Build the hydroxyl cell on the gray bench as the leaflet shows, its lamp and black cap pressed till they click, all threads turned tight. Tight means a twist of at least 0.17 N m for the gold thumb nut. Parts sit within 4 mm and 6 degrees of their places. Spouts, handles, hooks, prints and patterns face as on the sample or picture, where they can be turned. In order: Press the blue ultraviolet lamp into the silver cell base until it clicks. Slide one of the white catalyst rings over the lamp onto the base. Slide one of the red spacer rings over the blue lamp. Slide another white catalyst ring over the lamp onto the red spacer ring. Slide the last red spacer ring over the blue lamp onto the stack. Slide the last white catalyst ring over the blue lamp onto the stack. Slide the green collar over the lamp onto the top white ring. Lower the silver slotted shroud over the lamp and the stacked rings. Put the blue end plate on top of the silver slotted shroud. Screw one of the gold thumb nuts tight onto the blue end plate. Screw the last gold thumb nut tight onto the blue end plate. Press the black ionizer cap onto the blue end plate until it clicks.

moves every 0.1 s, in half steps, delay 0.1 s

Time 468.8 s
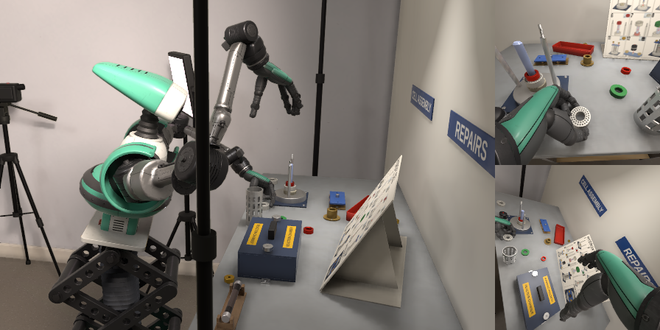C516 R514553554500600500586500551096t515488623i521606624m504606625r487607622l472604602e472575502 L513654653506582443400500490027t515483624i515425625m506456574r490460566l478461559e423598733

Lt500495499i500505499m500500498r500500498l501500499
Lt500493499i500506499m500500497r500500497l501500497
Lt500492499i500507499m500500497
Li501507499m500500497r500500497l500500498
Lt501493499m500500497r500500497l500500498
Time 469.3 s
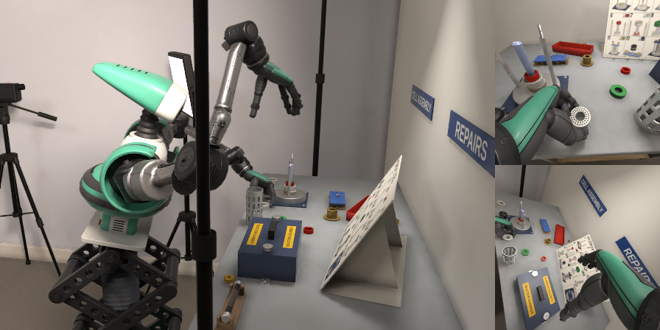C516 R514553554500600500586500551096t515488623i521606624m504606625r487607622l472604602e472575502 L513654653506582443400500490025t515482624i515426625m506456571r490460563l479460556e423598733

L500488500m500500497l500500498
L500470500m500500497r500500497l500499498
L500454504500494500500
L500448513500480500500m500500497r500499498l500499498
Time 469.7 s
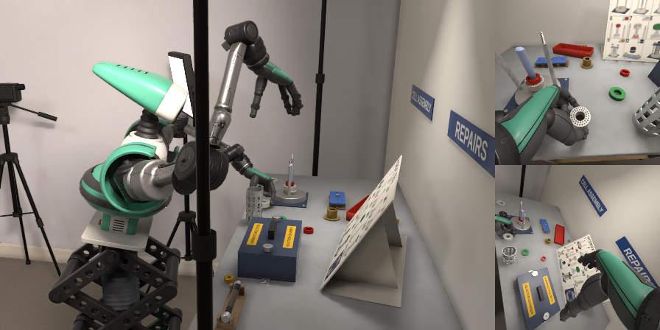C516 R514553554500600500586500551096t515488623i521606624m504606625r487607622l472604602e472575502 L513649653507582443401500489025t515481624i515426625m506456567r490460560l478460554e422598734

L502448523500468500500
L504454527500462500500
L505460529500460500500m500499499r500499499
L505462529500460500500
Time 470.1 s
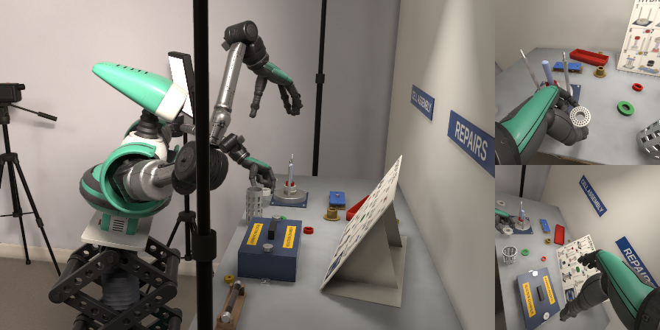C516 R514553554500600500586500551096t515488623i521606624m504606625r487607622l472604602e472575502 L514640658520582446406500465025t515481624i515426625m506456565r490459558l478459552e419598734

L505462529500458500500
L505462529500458500500
L505462529500460500500
L504462527500460500500
